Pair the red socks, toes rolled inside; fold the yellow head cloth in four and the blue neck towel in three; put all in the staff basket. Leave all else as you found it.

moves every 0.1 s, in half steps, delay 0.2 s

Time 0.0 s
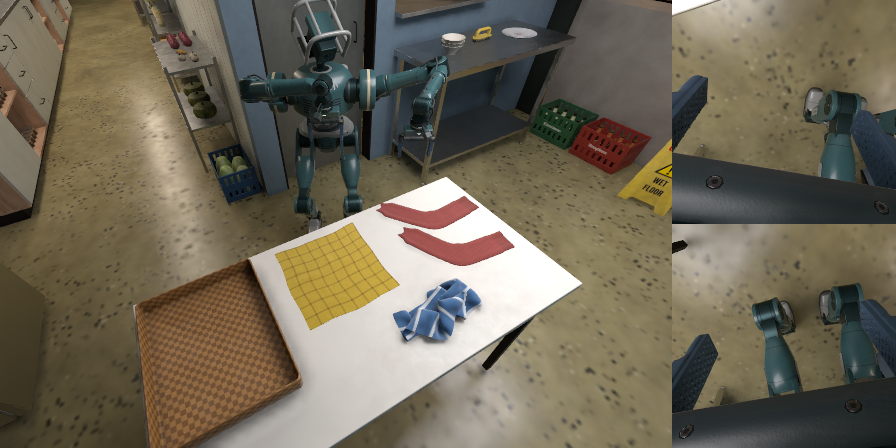C547 R486675533500600500400500501110e415632555 L576699534500600500400500502110e606638602

hold
B503501502
B509504506
B519508512
B529512518
B537515523
B544518528
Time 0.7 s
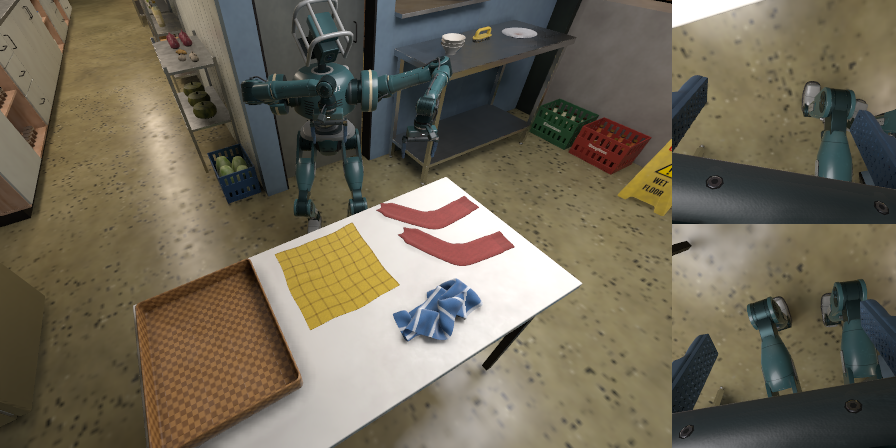C547 R491675527500600499400500499110e418632550 L581699531500600500400500500110e609638600

B549522532
B554524535
B558525537
B560526539
B561527539
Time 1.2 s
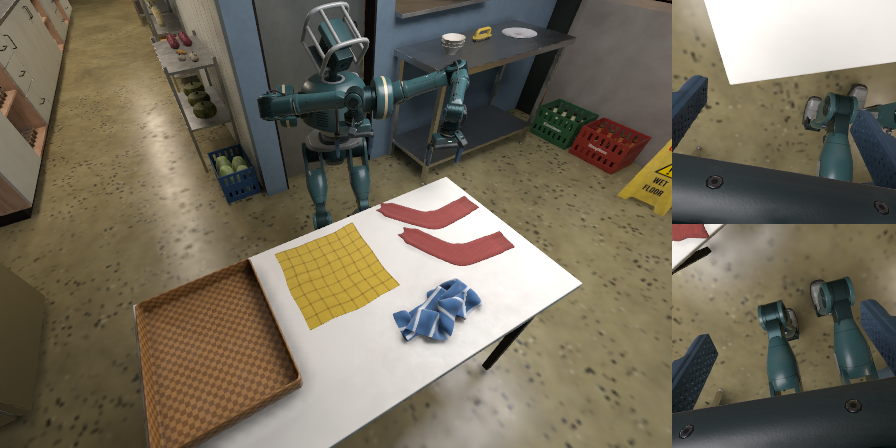C547 R516675503500600500401500487110e439632519 L604699517500600500401500488110e623638590

B560527539
B557525538
B553523535
B549521531
B543519527
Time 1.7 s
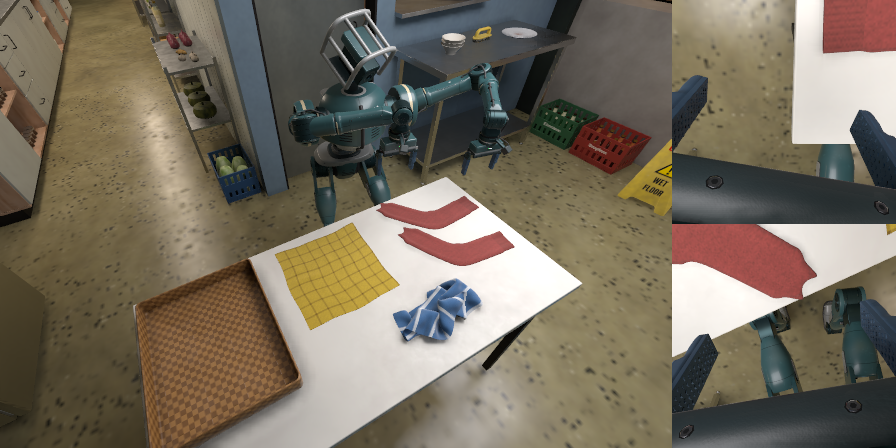C547 R551675476500600500404500472110e473632481 L636699504500600500404500473110e643638579

B535515523
B527511518
B518507512
B509504506
hold
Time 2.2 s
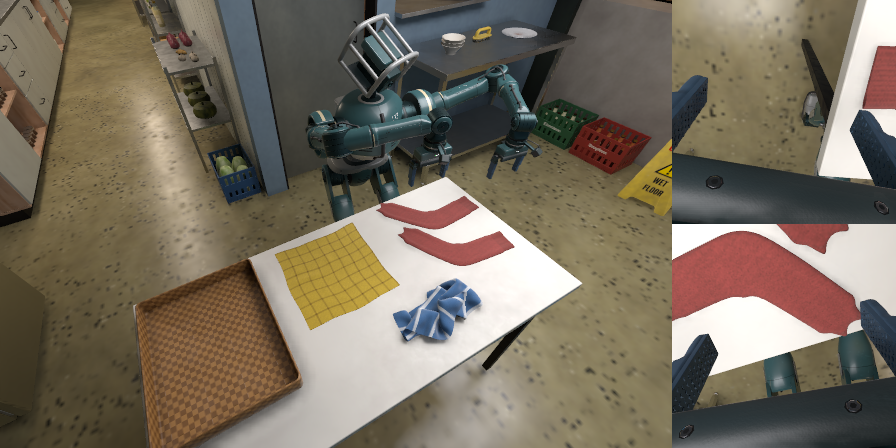C547 R573675463500600500407500464110e498632459 L656699498500600500406500465110e658638573

hold
hold
hold
hold
hold
L503500502499498502500
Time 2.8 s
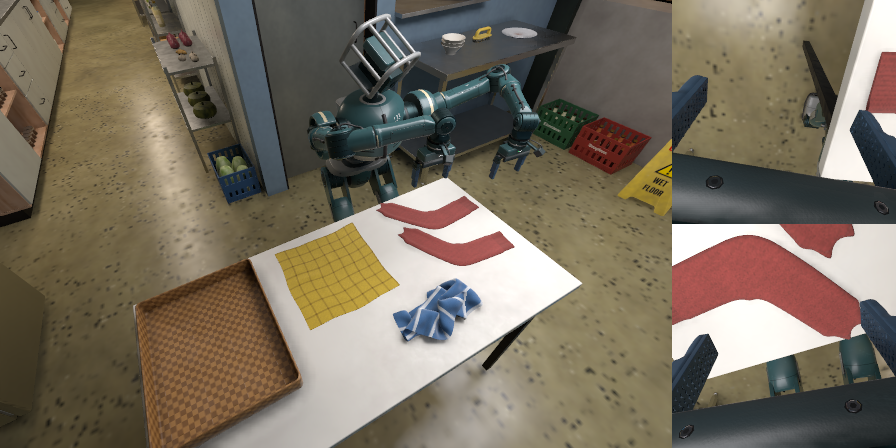C547 R575675463500600500407500463110e500632457 L657699498500600500407500464110e659638573

L506498505498498503500
L511498508496496505500
L516498509495494506500e501510518
L519500512494494508500e500510523
L519500514494492511500e504522525
L518502516492492514500e504528528
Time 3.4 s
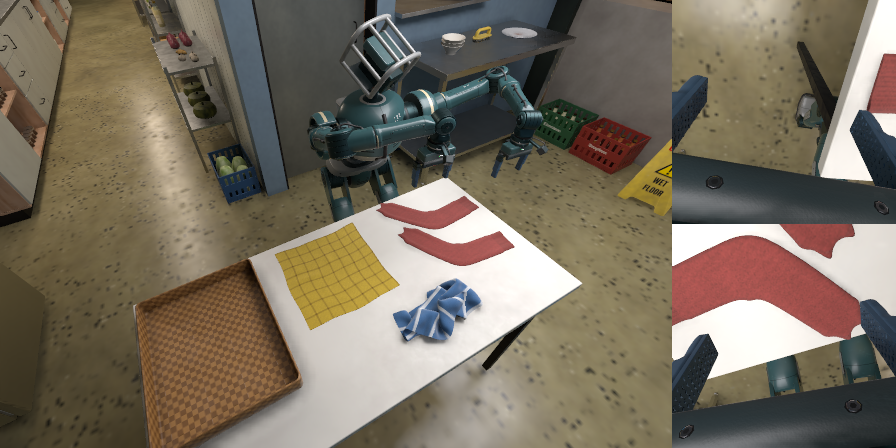C547 R575675463500600500407500463110e501632456 L659699500496600497408495461110e660640576

L519504514491492516500e503530530
L519506514490492517500e503540532
L515510514487494520500e504548528
L511516508486496522500e504554525
L506518502485496524500e504558518
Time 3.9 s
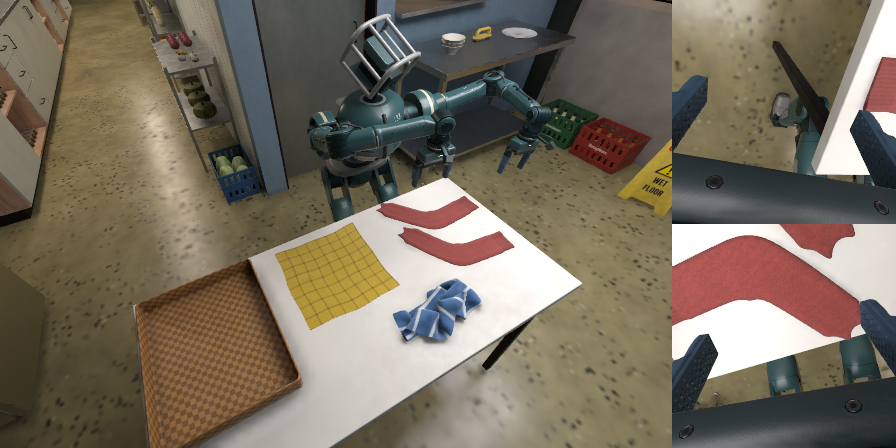C547 R575675463501600500407500463110e501632456 L665699504483598488413479456110e660648584

L499520494482500527500e503564512
Re500502500 L491522486481504528500e503568502
L481524476481506528500
L472522464480510527500e502570481
L464520455478514529500e502572464
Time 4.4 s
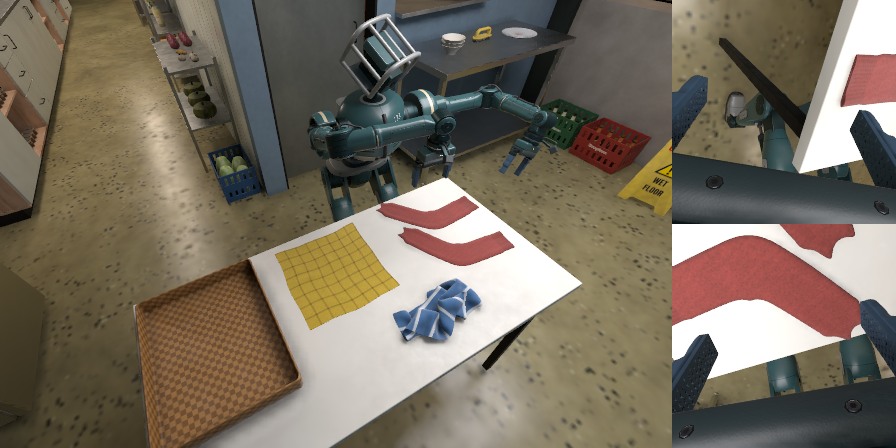C547 R575675463501600500407500463110e501632456 L665704503460587472422452460110e661666588

L455512443477518528500e501568453
L447506435478522526500e499558442
L437498427478524523500e499550429
L432490424480526520500e496540419
L428486423484526515500e493528412
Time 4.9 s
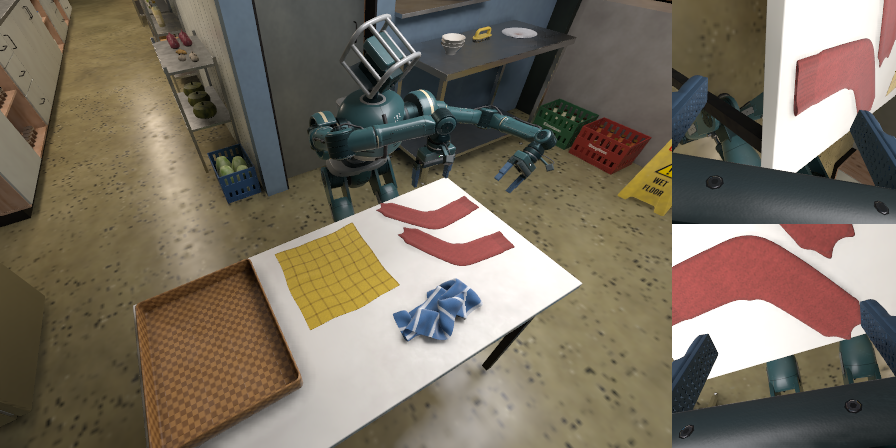C547 R575675463500600500407500463110e501632456 L654708489434567464434427485110e662685577

L427486425487526510500e492514408
L429488429495524504500e489502409
L436494432504520495500e488488410
L447502437512514487500e487474415
L458506443518508479500e485464421
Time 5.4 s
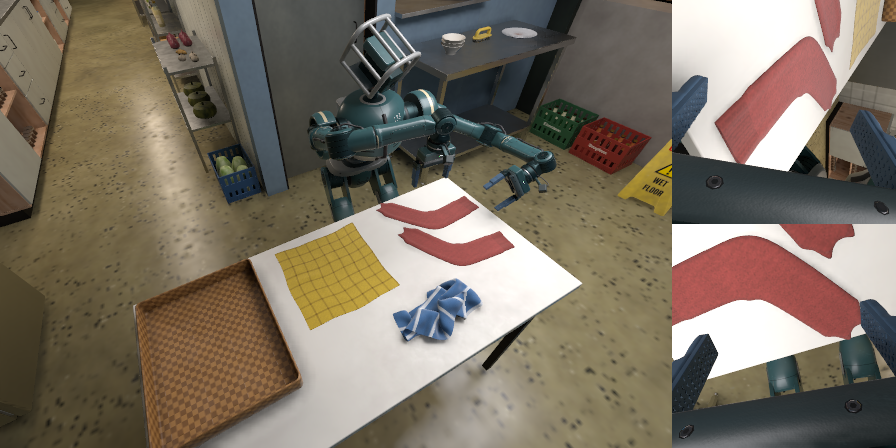C547 R575675463500600500407500463110e501632456 L635705468419553476443418510110e660691553

L473510450522502471500e483460427
L487512455522496464500e483454437
L501510458523490460500e482446444
L513504462521488458500e479448449
L523496467518486456500e478446453
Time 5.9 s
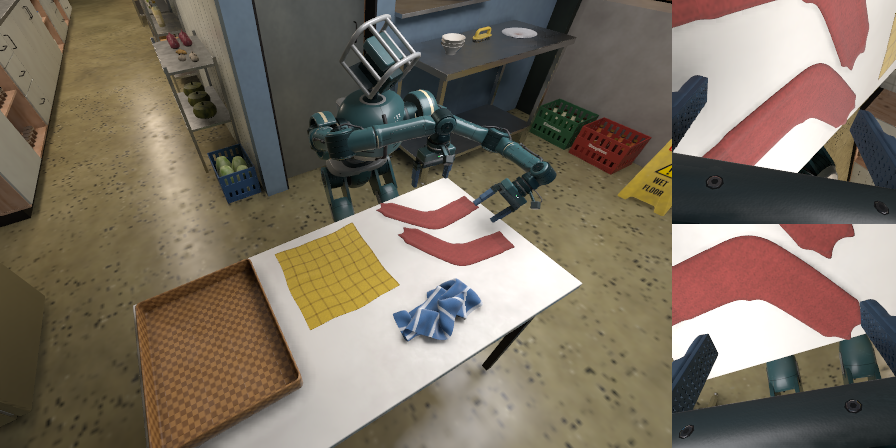C547 R575675463500600500407500463110e501632456 L625707453432573492427432501110e656681531

L529490472515484456500e479446464
Re500500500 L534482475511482458500e480448470
L534478478508482463500e481454476
L533474483505484466500e483454482
L534474485504486468500e482456484
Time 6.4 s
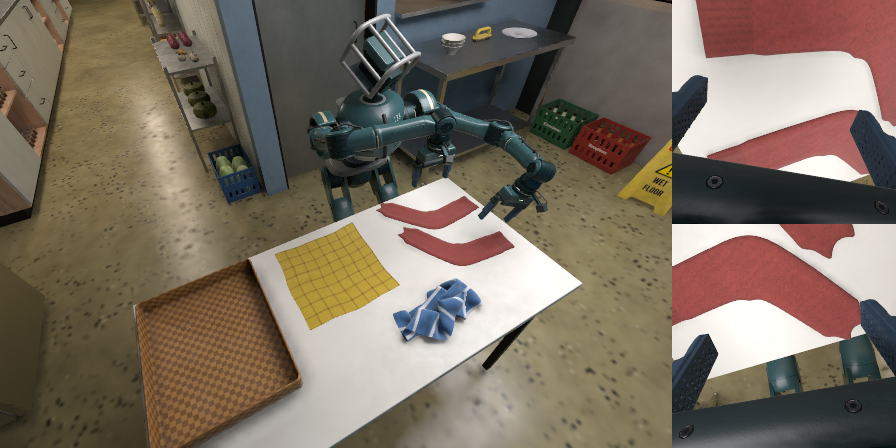C547 R575675463500600500407500463110e501632456 L631705444467595499408468479110e650666518

L530474487502486474500e486466489
L524476491501488478500e487474490
L520480493500490483500e489476492
L514486495501494488500
L507492498499498494500
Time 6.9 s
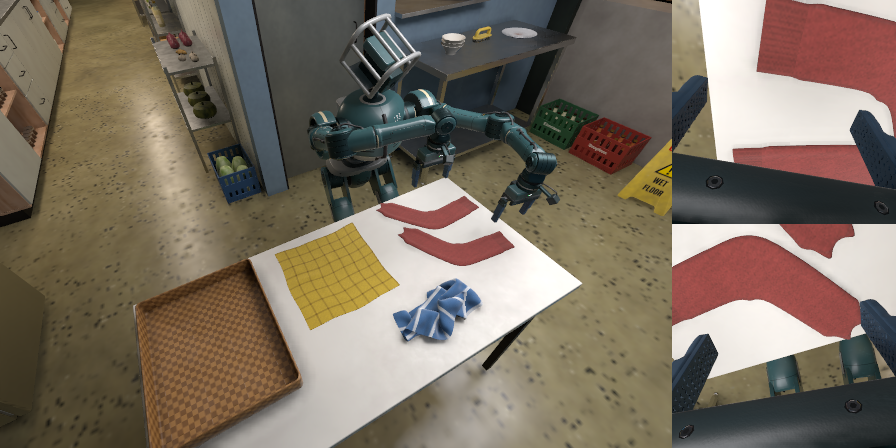C547 R575675463500600500407500463110e501632456 L640698440494600500406495465110e645656514

hold
hold
L500500500
hold
R498504499500504500490 L500508500500500500460
R494522491500518500500 L500538500
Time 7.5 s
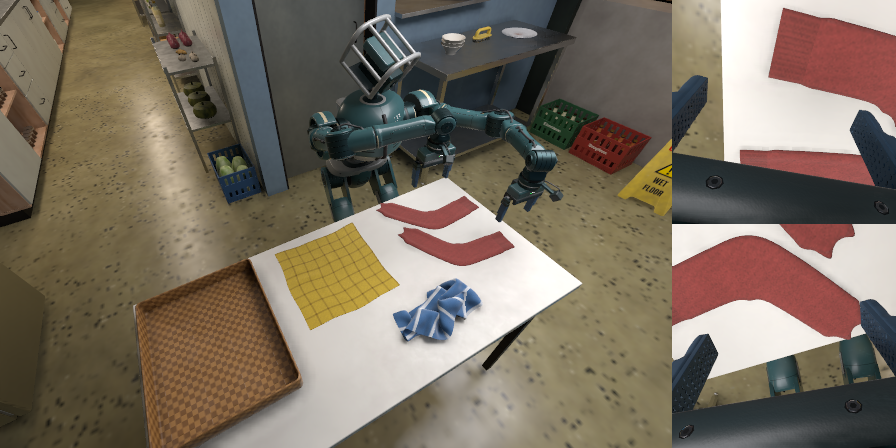C547 R575675463500600500407500463110e501632456 L642696439500600500407500463110e644654514

R490542480500530500483 L500568500501500498460
R488548476500536500500 L500572500501500498460
R488548476500536500489 L500556500500500500460
R488548479500536500500 L500530500500500500461
R488548479500536500489
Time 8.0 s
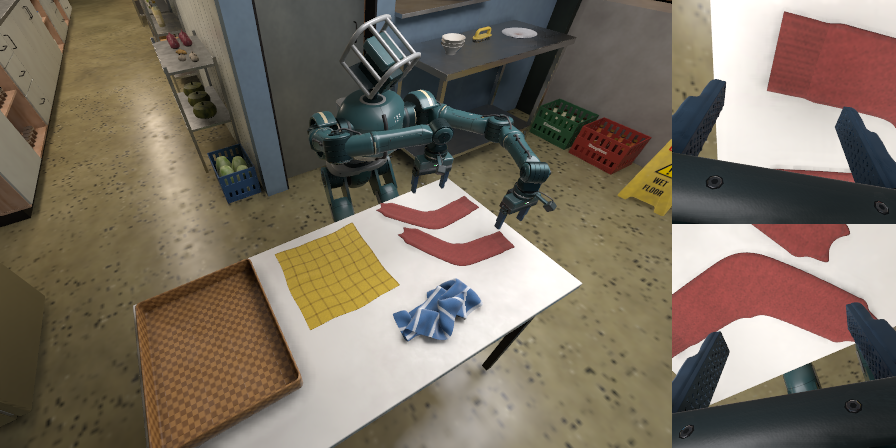C547 R573682459500600500402500482091e498635454 L642708439500600500407501463081e646659514

R487546478500536500500 L500500500
R488548479500536500489
R488548479500538500500e489508494
R487546478500538500488e492510494
R487546478500536500500
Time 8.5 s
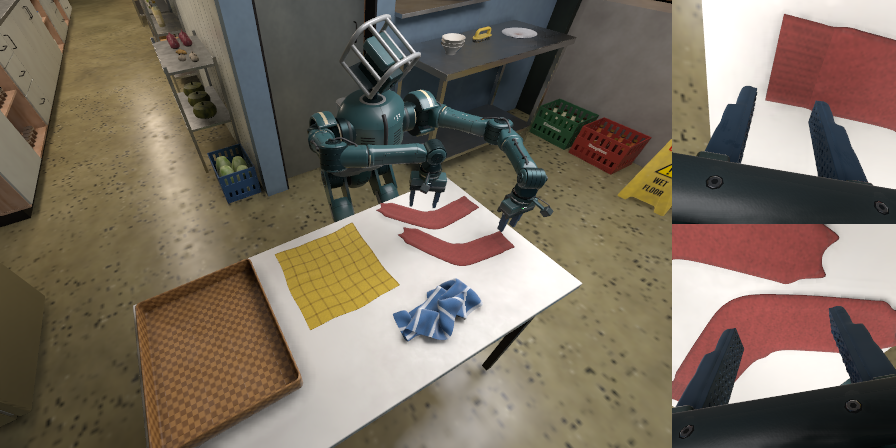C547 R570696453500600500401500517063e495641451 L642712439500600500407501463042e646661514

R490548477500536500490
R488544479499534502500
R490540483500530500500
R496522489500516500500
R498506496
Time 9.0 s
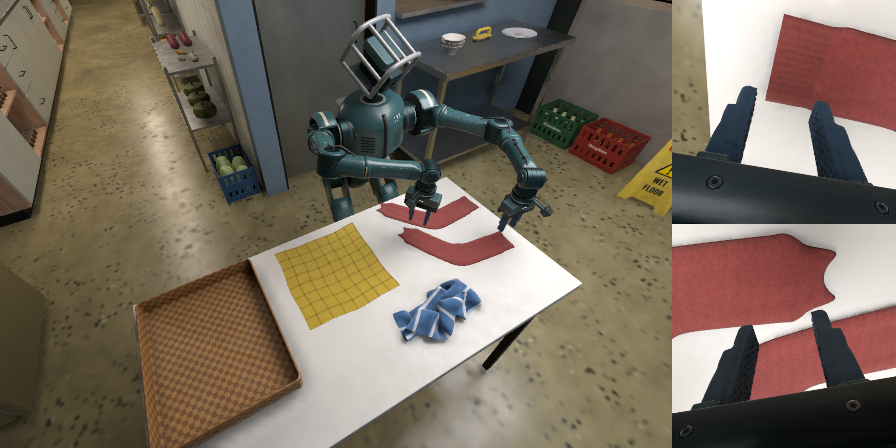C547 R567709447500600500414500550042e492645450 L642712439500600500407501463042e646661514

hold
hold
R498530496 L489530482
R496560495498500499500 L479558464499502502500
R495564494 L483568472
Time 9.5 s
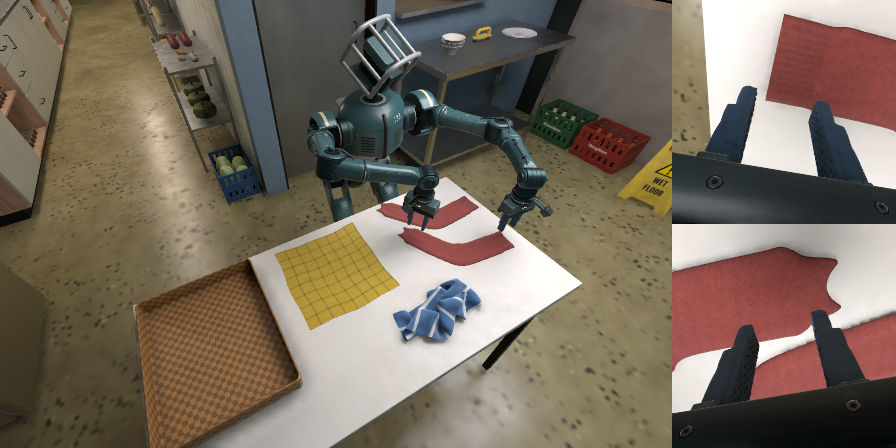C547 R566712445500600500417500556042e492646449 L642712439500600500407500463042e646661514

R495550496 L494558491
R498528499 L500534500
hold
L500508500
hold
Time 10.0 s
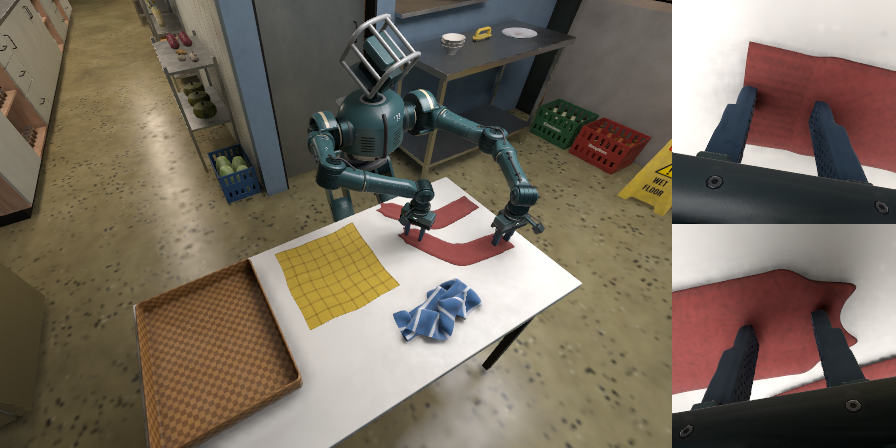C547 R565725444500600500418501557042e492653448 L639725434500600500407500464042e642668509

hold
R501504498
hold
R500506500 L500506500
R501506498500500500490 L498506499500500500490
R506506495500500500490 L494506498500500500490
R510506493500500500490 L488506496502500501490
R512506491502500501490 L484508495502500501490
R513506490502500501490 L482506494500500500490
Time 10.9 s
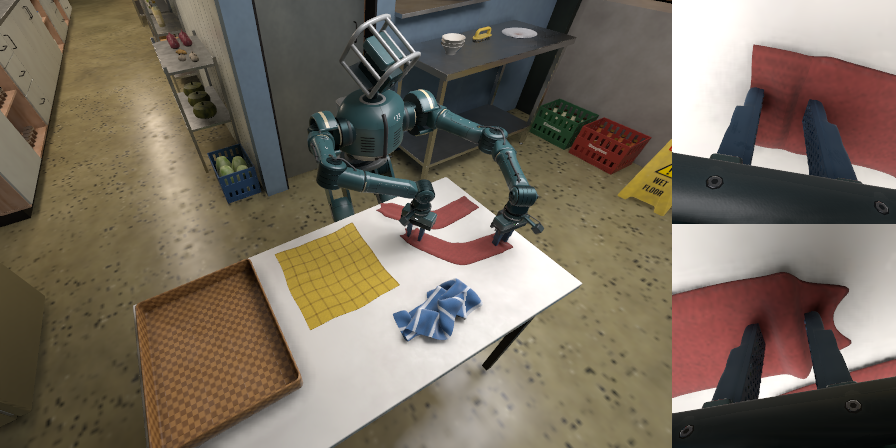C547 R566725443501600499418501557032e492653448 L638725434500600500407500464030e642668509

R513508490500500500490 L484508495500500500490
R513508490500500500490 L485508494502500501490
R508506493500500500493 L491508496502500501494
R504506498500500500494 L496508499500500503495
hold
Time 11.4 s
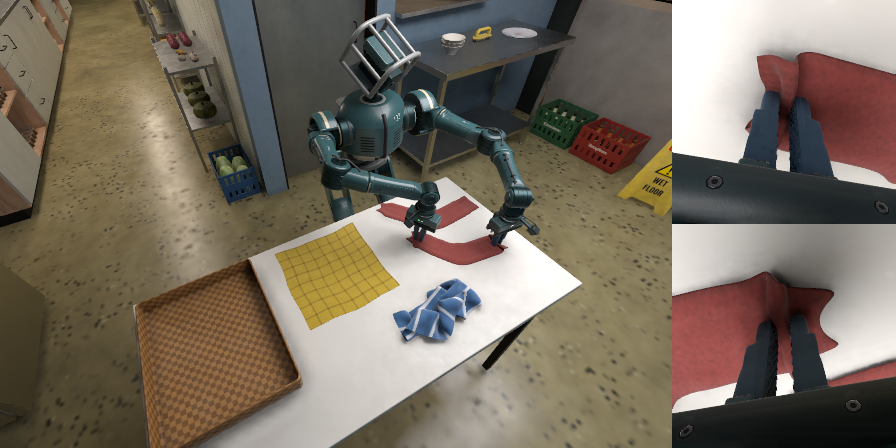C547 R569725441500600500418501557008e496654448 L634725432500600500407500463006e640668507

hold
R499474504500498500500 L497476508
R497440510 L495442516
R493420520500498500500 L493418530500498500500
R490418530500496500500 L487416540500496500500
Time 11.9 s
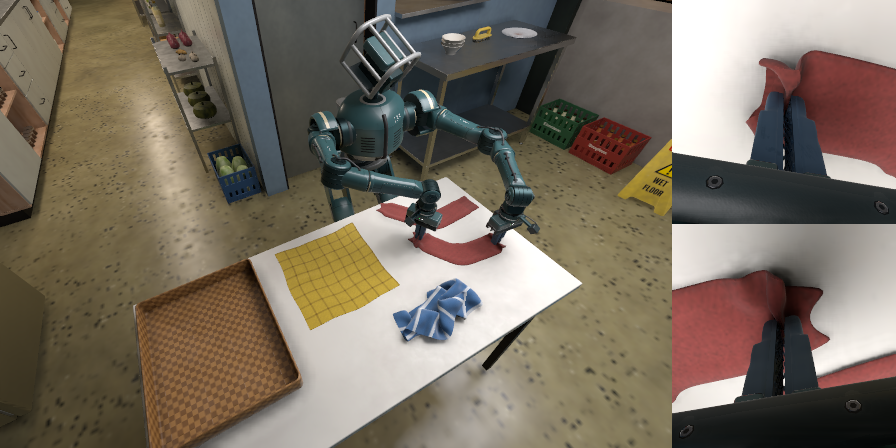C547 R570721442500600499417501556004e496653448 L634722433499600500407500463004e640668508

R488426539502494501500 L485424554500494500500e534462538
R483434545502492501500 L482434564500494500500e536466545
R481444551500492500500 L479444574502492501500e537478551
R481458556500492500500 L477456580502492501500e536484555
R480478560502492501500 L476478585502492501500e535492557
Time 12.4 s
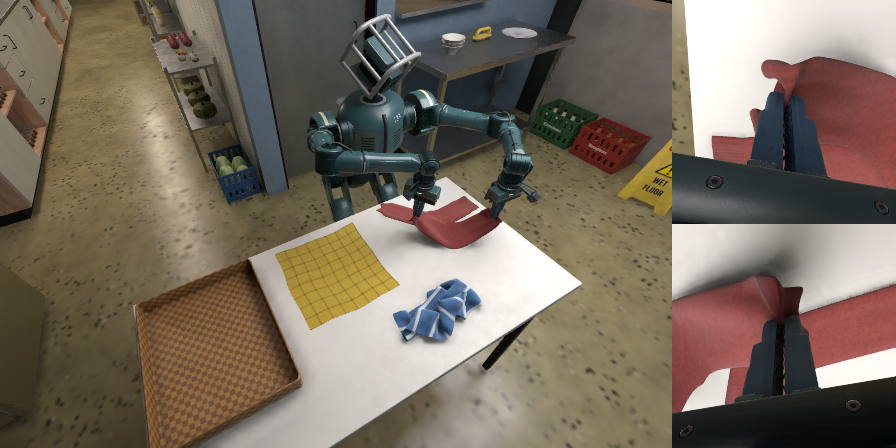C547 R566700452500600499414501552004e491642450 L630701447500600499409500459004e649658518

R477498563502490501500 L474496588502492501500
R480516563502490501500 L474516588503492500500
R481532558502492501500 L476534585503492500500
R484552548502494501500e500510497 L480554570502492501500
R487570538500494500500 L486570552502494501500
